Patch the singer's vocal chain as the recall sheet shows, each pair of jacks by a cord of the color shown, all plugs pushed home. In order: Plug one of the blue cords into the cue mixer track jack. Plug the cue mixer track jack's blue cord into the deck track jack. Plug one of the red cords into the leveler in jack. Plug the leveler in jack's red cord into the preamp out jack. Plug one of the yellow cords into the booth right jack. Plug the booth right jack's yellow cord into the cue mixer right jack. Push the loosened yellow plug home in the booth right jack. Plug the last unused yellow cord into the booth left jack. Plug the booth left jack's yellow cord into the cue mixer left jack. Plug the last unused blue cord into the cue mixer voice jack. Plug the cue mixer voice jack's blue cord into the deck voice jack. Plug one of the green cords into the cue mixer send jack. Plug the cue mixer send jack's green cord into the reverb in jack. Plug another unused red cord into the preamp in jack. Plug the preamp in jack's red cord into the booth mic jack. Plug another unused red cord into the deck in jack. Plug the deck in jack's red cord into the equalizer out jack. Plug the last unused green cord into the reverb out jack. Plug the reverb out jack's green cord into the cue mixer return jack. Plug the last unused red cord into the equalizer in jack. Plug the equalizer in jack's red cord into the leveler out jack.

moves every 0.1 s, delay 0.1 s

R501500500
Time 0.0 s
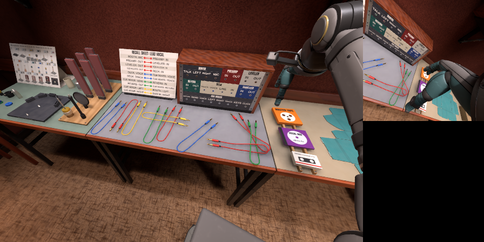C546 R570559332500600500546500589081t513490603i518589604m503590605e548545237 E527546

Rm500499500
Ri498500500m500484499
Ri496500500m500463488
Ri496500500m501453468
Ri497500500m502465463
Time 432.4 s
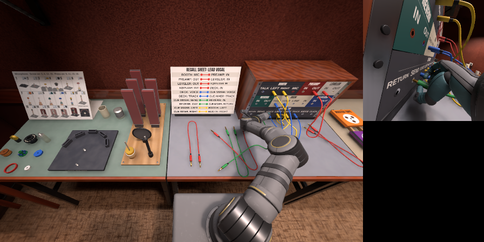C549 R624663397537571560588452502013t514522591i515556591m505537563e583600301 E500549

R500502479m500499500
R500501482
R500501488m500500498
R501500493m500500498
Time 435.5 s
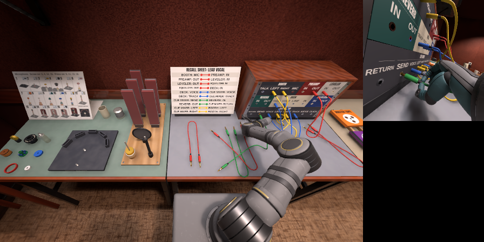C549 R624663389537571560588452502000t515528590i516543592m505537555e586597296 E500549

R500500510
R499500515t501510496i502490494
R499500518t502511495i503489493
R498500521t503513494i503488491
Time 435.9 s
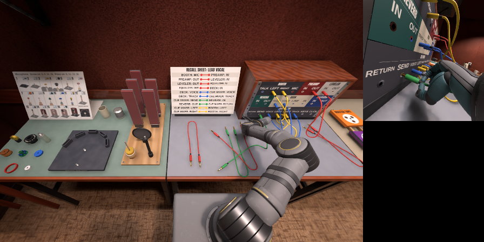C549 R625663391537571560588452502000t513529589i516543592m506537553e586598298 E500549

R498501521t503514494i503486491
R498501517t503515493i503485490
R498500516i503485490
R498500517
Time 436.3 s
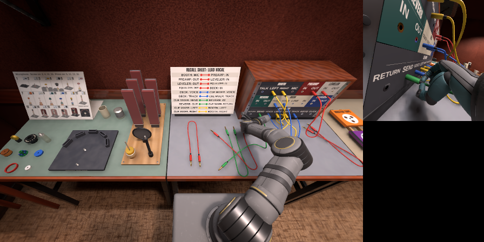C549 R625664395537571560588452502000t513529589i516543591m506537553e584600301 E500549

hold
hold
hold
R500502503500500500500
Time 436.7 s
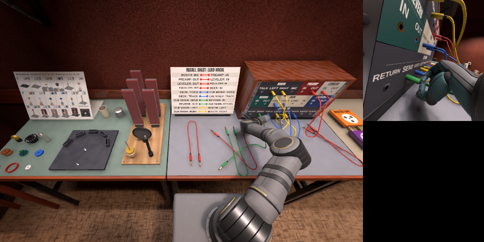C549 R625664395538570560588452501000t513529588i516543590m506537553e584600302 E500549

hold
hold
hold
hold
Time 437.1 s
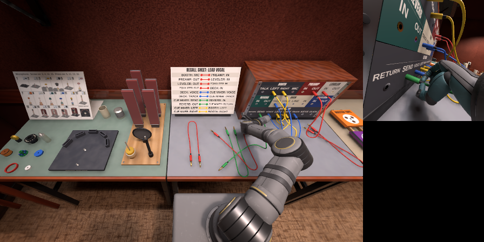C549 R625664394538570561588452501000t513529589i516543591m506537553e584599300 E500549

hold
R500501503
hold
R500500501
hold
R499500500
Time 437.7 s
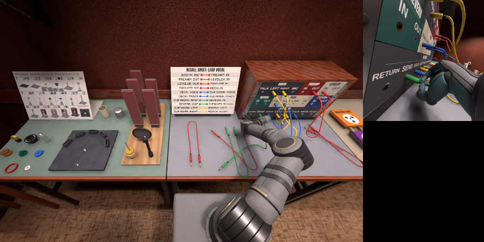C549 R625664393538570560588452501000t513529589i516543591m506537553e585599299 E500549

hold
hold
R500501500t503516492i503485489
hold
hold
R500500500
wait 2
Rt503515492i503486489
Rt502508496i501494494m500500502
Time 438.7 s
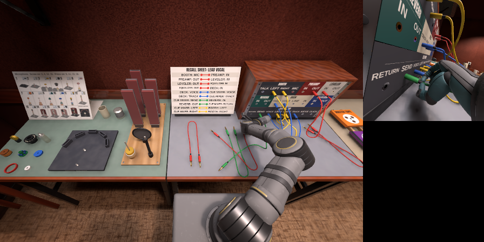C549 R625664392538570560588452501000t513529589i516543592m506537553e585598299 E500549

Rt501498500i499507499m500500505
Rt501492502i498514500
Rt500491503i497514501m500500505
Rt500493501i497509501m500500506
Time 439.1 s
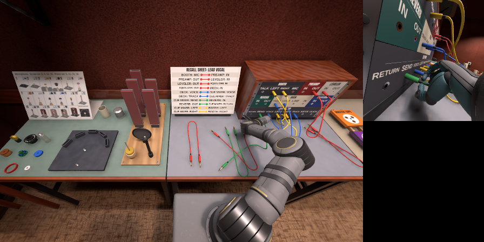C549 R625664392538570560588452501008t514525590i516552591m506537557e585598299 E500549

Rt500497500i499503500m499500507
Rt500500499m499500506
hold
hold
